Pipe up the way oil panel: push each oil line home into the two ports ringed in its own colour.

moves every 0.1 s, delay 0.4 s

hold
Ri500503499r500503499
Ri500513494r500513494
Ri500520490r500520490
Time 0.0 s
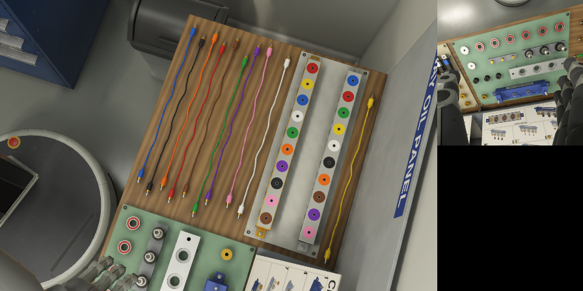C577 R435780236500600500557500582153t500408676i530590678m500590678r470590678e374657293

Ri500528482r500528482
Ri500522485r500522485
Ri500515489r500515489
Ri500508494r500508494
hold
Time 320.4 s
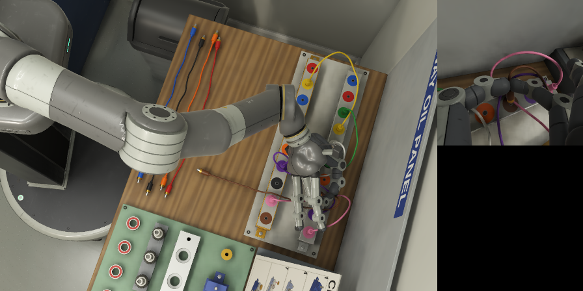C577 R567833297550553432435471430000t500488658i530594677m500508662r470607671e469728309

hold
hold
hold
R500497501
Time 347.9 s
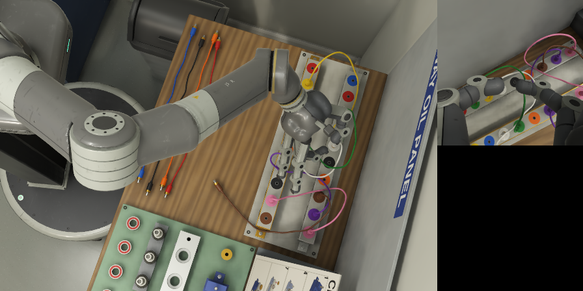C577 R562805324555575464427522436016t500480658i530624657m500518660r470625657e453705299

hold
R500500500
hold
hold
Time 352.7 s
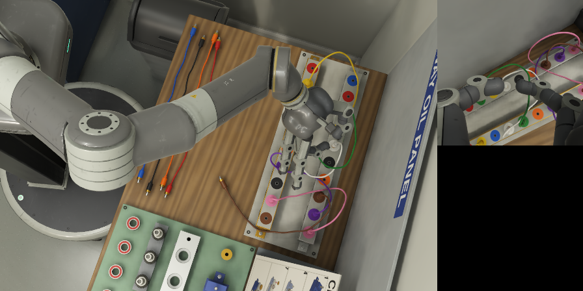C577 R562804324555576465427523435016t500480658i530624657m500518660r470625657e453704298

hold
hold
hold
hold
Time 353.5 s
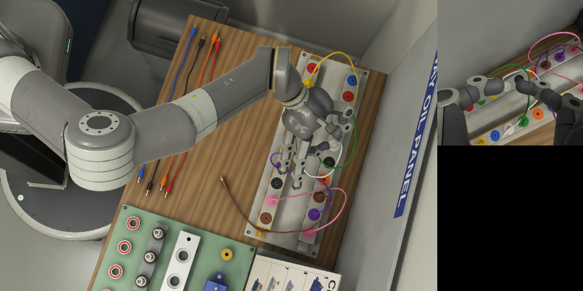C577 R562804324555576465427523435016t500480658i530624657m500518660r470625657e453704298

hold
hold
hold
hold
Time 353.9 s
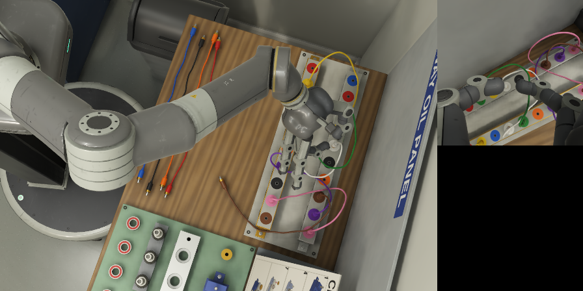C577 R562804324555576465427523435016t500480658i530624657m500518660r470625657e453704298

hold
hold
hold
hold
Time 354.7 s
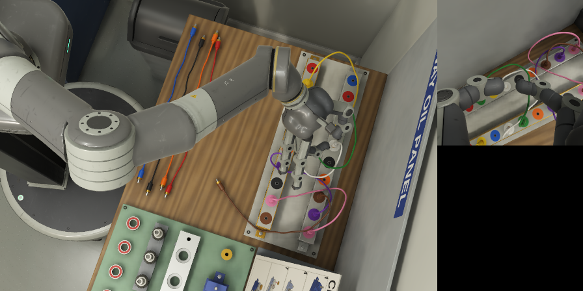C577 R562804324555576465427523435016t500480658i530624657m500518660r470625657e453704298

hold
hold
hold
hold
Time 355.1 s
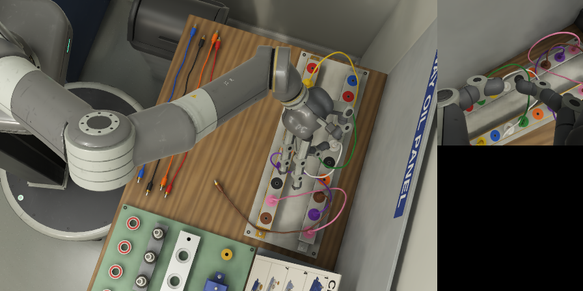C577 R562804324555576465427523435016t500480658i530624657m500518660r470625657e453704298

hold
hold
hold
hold
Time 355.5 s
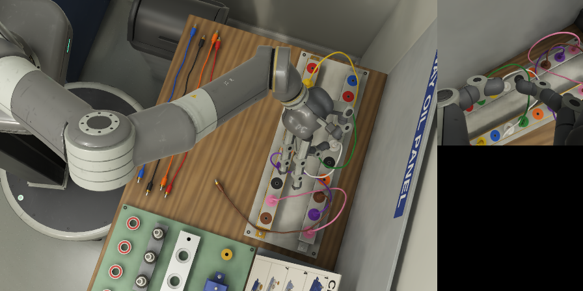C577 R562804324555576465427523435016t500480658i530624657m500518660r470625657e453704298

hold
hold
hold
hold
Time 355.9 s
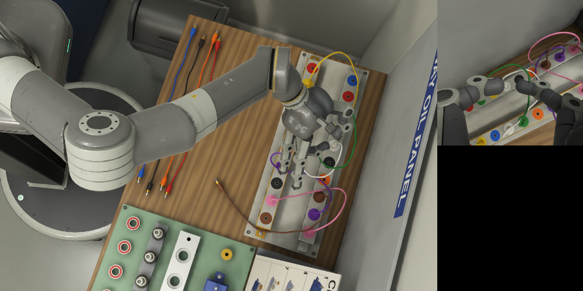C577 R562804324555576465427523435016t500480658i530624657m500518660r470625657e453704298

hold
hold
hold
hold
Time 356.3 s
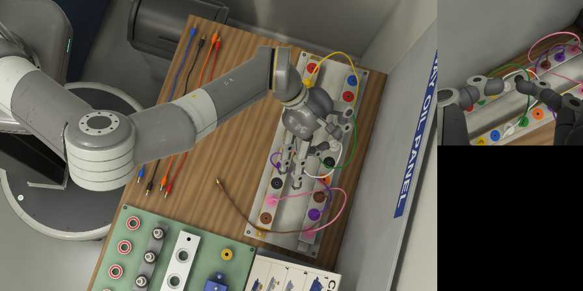C577 R562804324555576465427523435016t500480658i530624657m500518660r470625657e453704298

hold
hold
hold
hold
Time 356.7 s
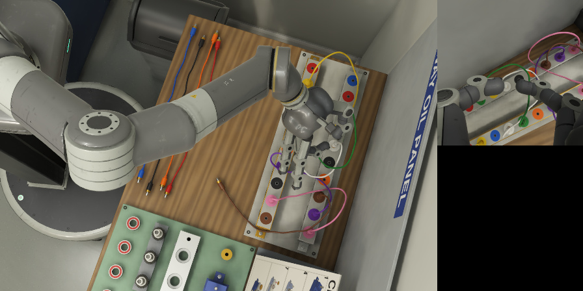C577 R562804324555576465427523435016t500480658i530624657m500518660r470625657e453704298

hold
hold
hold
hold
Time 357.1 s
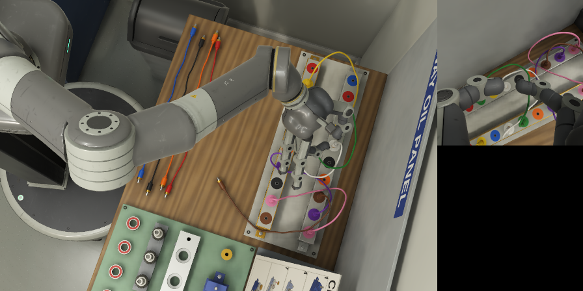C577 R562804324555576465427523435016t500480658i530624657m500518660r470625657e453704298

hold
hold
hold
hold
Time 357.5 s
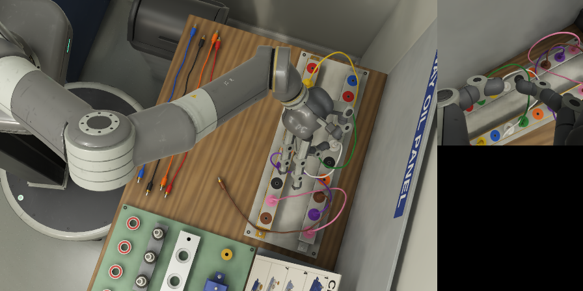C577 R562804324555576465427523435016t500480658i530624657m500518660r470625657e453704298

hold
hold
hold
hold
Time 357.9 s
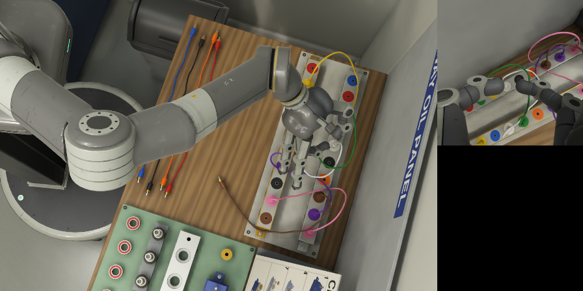C577 R562804324555576465427523435016t500480658i530624657m500518660r470625657e453704298

hold
hold
hold
hold
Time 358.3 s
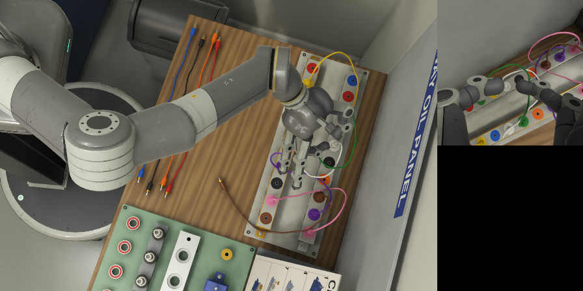C577 R562804324555576465427523435016t500480658i530624657m500518660r470625657e453704298

hold
hold
hold
hold
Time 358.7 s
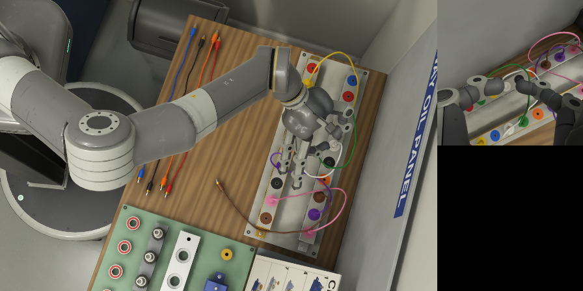C577 R562804324555576465427523435016t500480658i530624657m500518660r470625657e453704298

hold
hold
R492500498502502503500t500499500m500501500
R483499496504504506500
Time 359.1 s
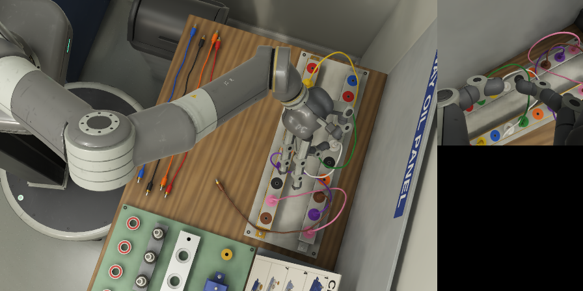C577 R562804324555576465427523435016t500480658i530624657m500518660r470625657e453704298

R475498493506505510500e488491493
R469499491508507513500e486492490
R466499490509508514500e485492490
R465499490510508514500e484493489
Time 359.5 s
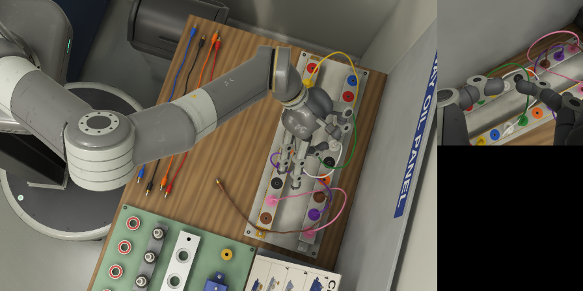C577 R560804324552578466425522438016t500479658i530624657m500519660r470625657e451702298

R464500491510508514500e485496489
R464500490510507515500e486498489
R464502490510507515500e487500489
R463505490510508515500e488503488
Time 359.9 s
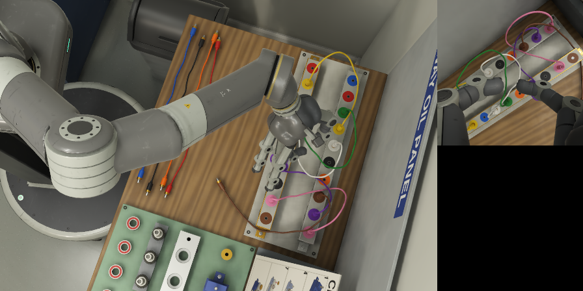C577 R545804320534590471416515448017t500479658i530624657m500519660r470625657e444699294

R461511489510508515500e489507487
R460518488509508514500e489510485
R462526489508506512500
R464533490507505511500
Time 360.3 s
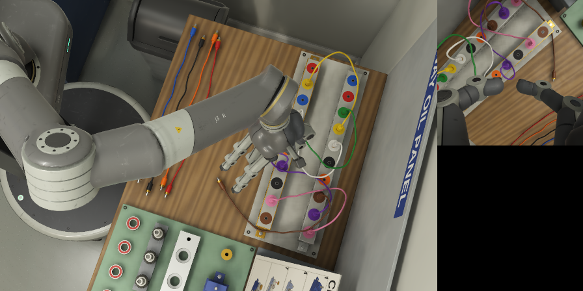C577 R526805316508598485408502461018t500479658i530624657m500519660r470625657e438698289

R468536491506505509500
R472535493505504507500e495521486
R479527495503502505500e497518489
R486518496502502504500
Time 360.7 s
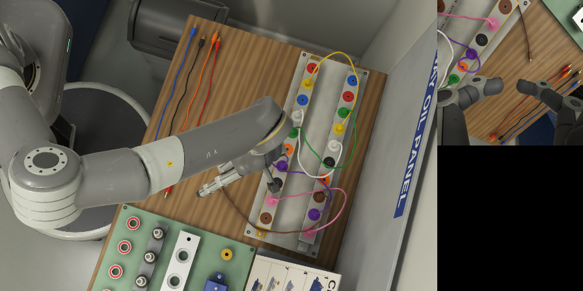C577 R511814312492600496405491469018t500479658i530624657m500519660r470625657e433704282

R493509498
hold
hold
hold
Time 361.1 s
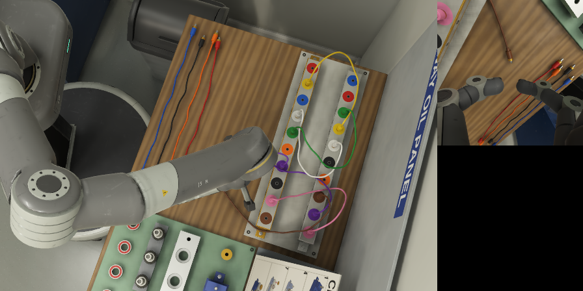C577 R499827309482598503405483473018t500479658i530624657m500519660r470625657e431711277

hold
hold
hold
hold
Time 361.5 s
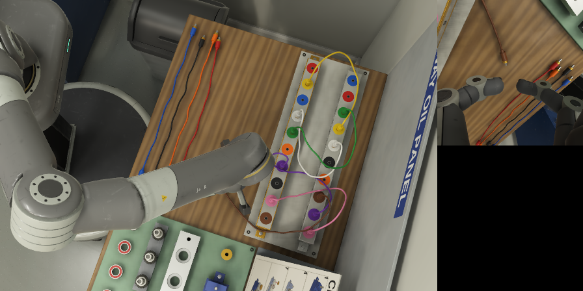C577 R498829309481598504405483474018t500479658i530624657m500519660r470625657e431711277

hold
hold
hold
hold
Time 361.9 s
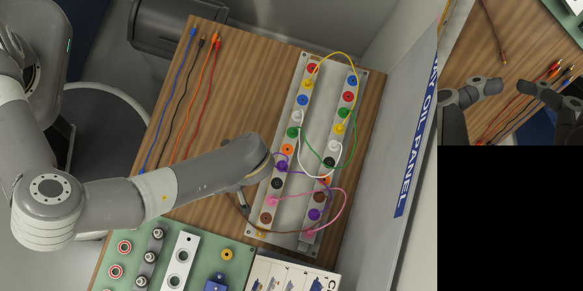C577 R498829309481598504405482474018t500479658i530624657m500519660r470625657e431711277

hold
hold
hold
hold
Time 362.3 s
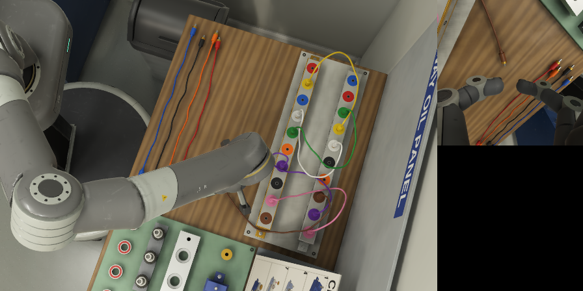C577 R498829309481598504405482474018t500479658i530624657m500519660r470625657e431711277

hold
hold
hold
hold
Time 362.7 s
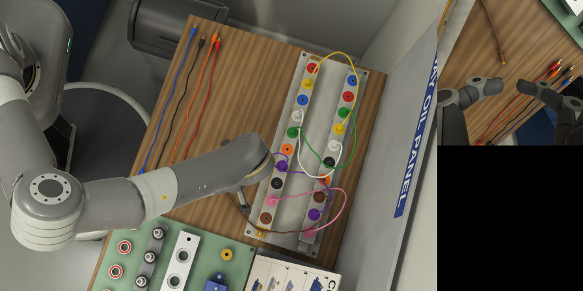C577 R498829309481598504405482474018t500479658i530624657m500519660r470625657e431711277

hold
hold
hold
hold
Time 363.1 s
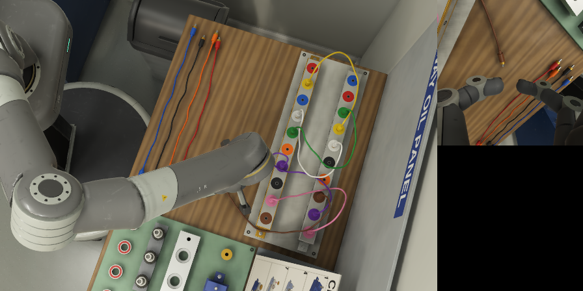C577 R498829309481598504405482474018t500479658i530624657m500519660r470625657e431711277

hold
hold
hold
hold
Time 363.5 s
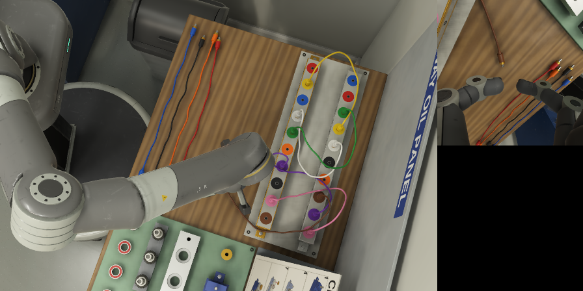C577 R498829309481598504405482474018t500479658i530624657m500519660r470625657e431711277

hold
hold
hold
hold
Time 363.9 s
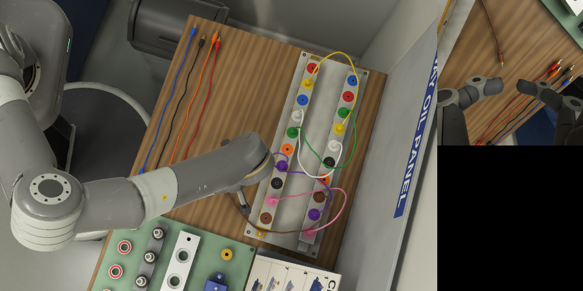C577 R498829309481598504405482474018t500479658i530624657m500519660r470625657e431711277

hold
hold
R500502500t500499500m500501500
R503509497500498500500t500496500m500504500
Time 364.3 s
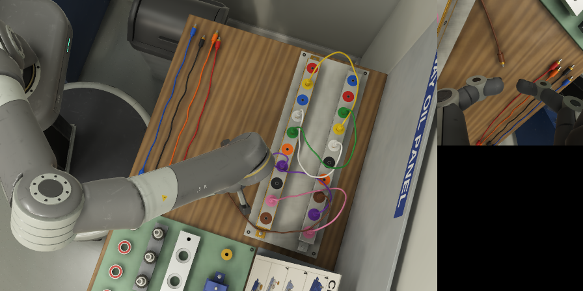C577 R498829309481598504405482474018t500479658i530624657m500519660r470625657e431711277

R506518494500496500500
R508527491500495500500
R509533489500495500500e510529496
R508532490499495499500e508528496
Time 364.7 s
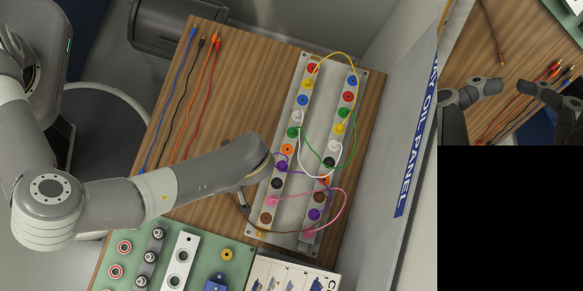C577 R499829309481598504405483474018t500478658i530624657m500520660r470625657e432713277

R506527493499496499500
R503519497
R501513500
R500507500
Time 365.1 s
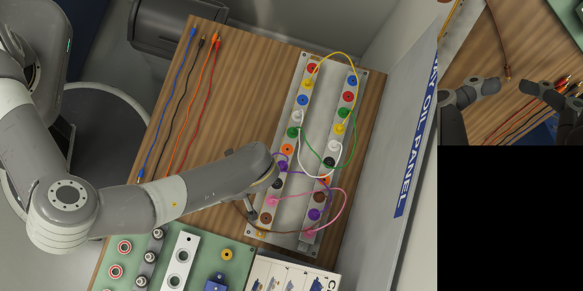C577 R502844304480598502408482465025t500475658i530624657m500523660r470625657e436724275

hold
Rt500498502
Rt500505502m500495500
hold
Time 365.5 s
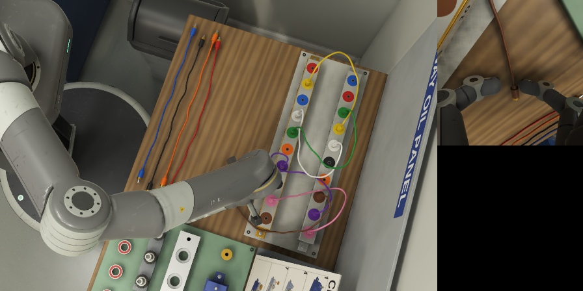C577 R504849304481598502408483464024t500476656i530624657m500523660r470625657e438728275

Rt500504501
Rt500503501m500495500
Rm500495500
Rt500502501
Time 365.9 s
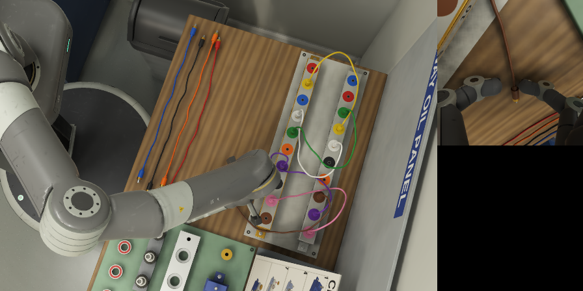C577 R504850304482598502408483464021t500478657i530624657m500521660r470625657e438728275

Rt500503501m500495500
Rt500503501m500495500
Rt500503501m500495500
Rt500503501m500495500
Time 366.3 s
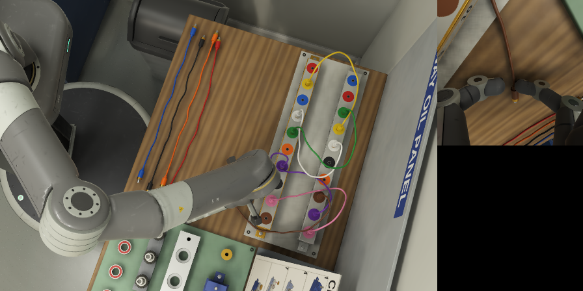C577 R504850304482598502408483464010t500481657i530624657m500515660r470625657e438728275

Rt500503501m500495500
Rt500503501m500495500
Rt500503501m500499500
Rt500504501
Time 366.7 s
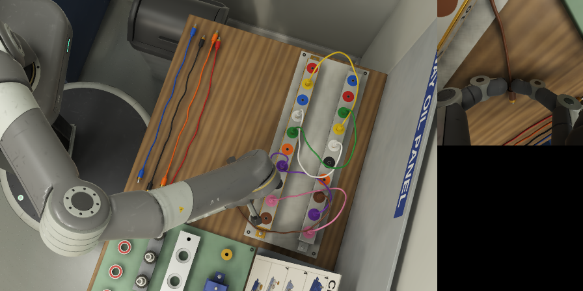C577 R504850303481598502408483464002t500485657i530624657m500510660r470625657e438728275

R499501500m500500499
R499500500t500504500
R499497500t500505500m500499499
R499492500
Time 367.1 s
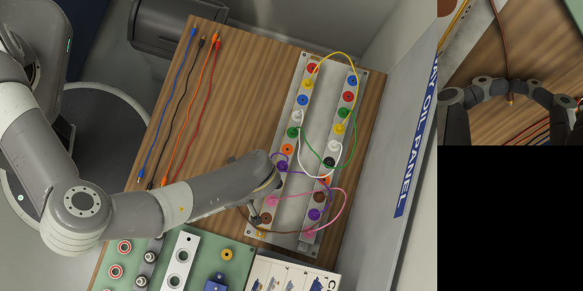C577 R504850303481598501408483464000t500487658i530624657m500508661r470625657e438728275

R500486500t500501499i500500501m500496498
R500480500t500503497i500497503m500491495r500496503e494489499
R500478500i500493506m500490495r500493506
R500480500i500493506r500493506
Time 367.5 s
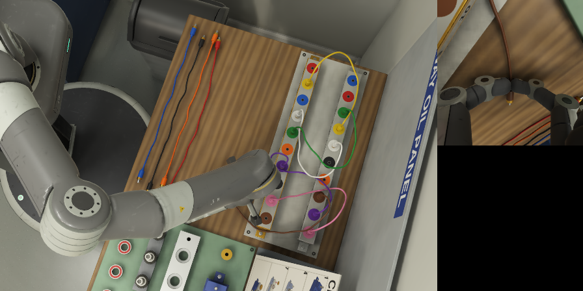C577 R503848303481598501408483464000t500490659i530624657m500511662r470625657e438727275

R500486501i500492506r500492506
R500494500i500492506r500492506
Ri500492506r500492506
Ri500492505r500492505
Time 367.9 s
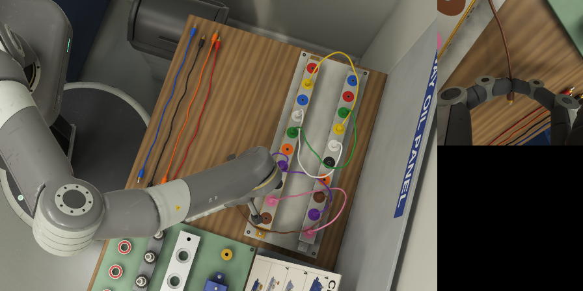C577 R503840303481598501408483464000t500490658i530620660m500510661r470620661e436721276

Ri500492505r500492505
R500495500499500499500i500492505r500492505
R500487500496500498500i500492505r500492505
R499476500491501496500i500492505
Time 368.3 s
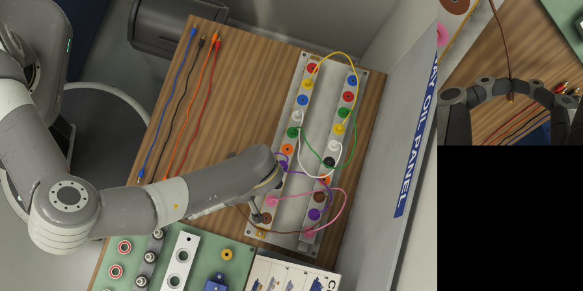C577 R503838303481598501408483464000t500489658i530612667m500510661r470611668e435720276

R500466501488501495500i500494503r500496502e496463514
R500461500486501494500t500505497m500491495r500499500e494459517
R500459499485501493500t500506496m500489493e494456522
R502460498485501493500i500498501m500488493r500499500e496459526
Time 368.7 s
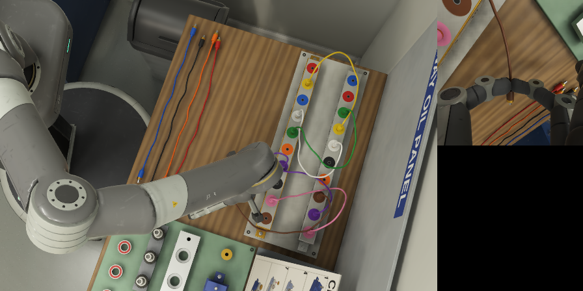C577 R503832303484599495407483466000t500489658i530601674m500510661r470601674e434713278

R504464498485501494500t500507495i500497501m500486492r500497501e498464527
R506470495484501494500t500508495m500485491e502471526
R508477492484502493500t500509494m500484490r500497501e506479524
R512485489485502493500
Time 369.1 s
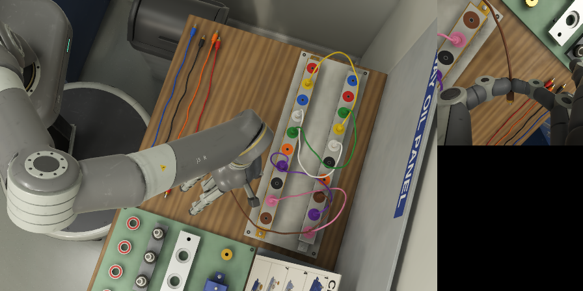C577 R504816302493597476406486470000t500490658i530597675m500510661r470599675e432694287

R516492486485501493500
R520499484484501493500
R523507481484501493500
R525515479484501493500e530522508
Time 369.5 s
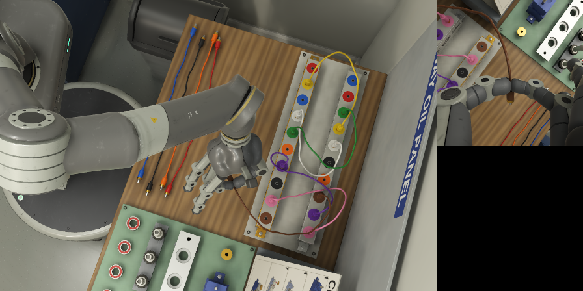C577 R508803298503587451403490476000t500490658i530594676m500509661r470595676e434685298

R526520477485501493500e532530505
R524524478487501494500e531531506
R520525482488501495500e528531506
R515526488491500496500e523530504
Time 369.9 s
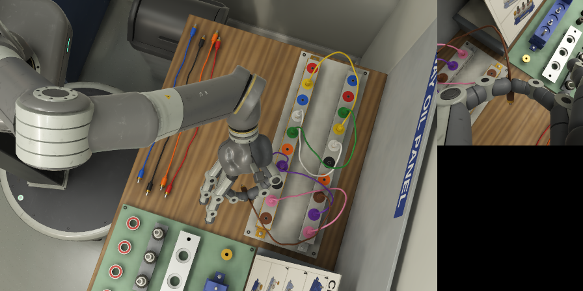C577 R518805289510572431402495480000t500490658i530594676m500509661r470595676e445689303

R509526492494500497500e518527502
R504526495497500498500
R501525499
R500522500
